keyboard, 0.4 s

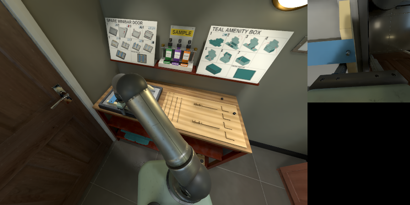R -221 663 494, 0 100 -1, -31 -1 -95, 61. Base. Camera 697, 0 75 66, 100 0 0

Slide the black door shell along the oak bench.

> r1 s1 z15
